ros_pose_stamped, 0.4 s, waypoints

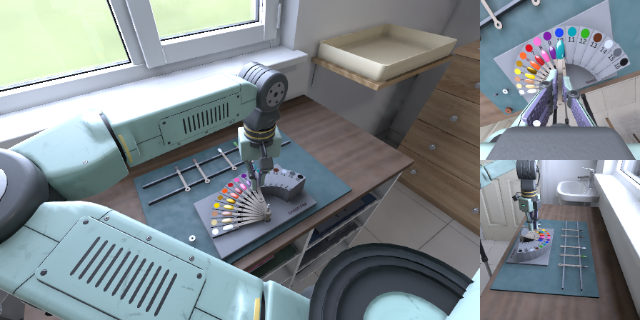R 555 -139 119, 0 0 -100, -46 -89 -1, 7. Base. Camera 273 91 546, 60 -38 -70, -57 -82 -3
pose: {position: {x: 0.5554, y: -0.1389, z: 0.1190}, orientation: {x: -0.971, y: 0.238, z: -0.001, w: 0.003}}
gripper: {position: 0.0072}
base: {forward: 0.0000, left: 0.0000, turn_left: 0.000}

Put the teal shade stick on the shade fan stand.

pose: {position: {x: 0.5413, y: -0.1537, z: 0.1091}, orientation: {x: -0.970, y: 0.244, z: 0.002, w: -0.001}}
gripper: {position: 0.0004}
base: {forward: 0.0000, left: -0.0001, turn_left: 0.000}
